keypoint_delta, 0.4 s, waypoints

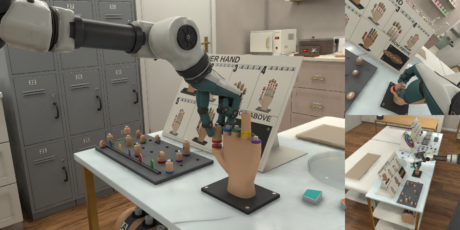R 84 201 667, 0 100 0, 83 -1 55, 13, tips 15 33 124, 24 60 125, 7 62 125, -10 43 56, -22 42 51. Base. Camera 331, -1 24 97, 100 5 0

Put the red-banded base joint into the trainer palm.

R500504499510501507488501493t502512496i499493498m499494498r500499500l500500500 B500500500
